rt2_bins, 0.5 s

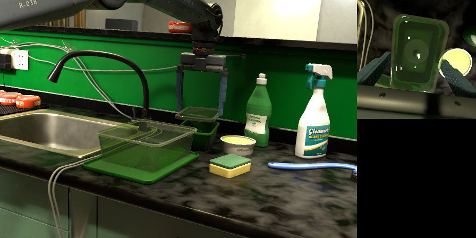R 693 510 959, 2 4 -100, 85 -53 0, 115. Camera 258 -625 1180, 30 93 -20, 95 -30 6

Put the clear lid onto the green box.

0 127 128 116 127 127 130 35
